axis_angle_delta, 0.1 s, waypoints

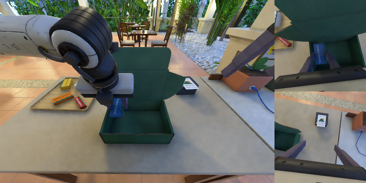R 438 -279 274, 35 6 -93, 18 -98 0, 128. L 377 120 128, 34 6 -94, 14 -99 -1, 48. Base. Head 8 40. Camera 154 12 399, 76 11 -64, 14 -99 0

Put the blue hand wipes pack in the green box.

right position: 0.0 -0.1 0.1; rotation: 0.65 0.38 0.66 0.4
left position: 1.4 -9.9 0.0; rotation: -0.94 -0.06 0.32 0.4; gripper: 4.2
base: 0.0 0.0 0.0
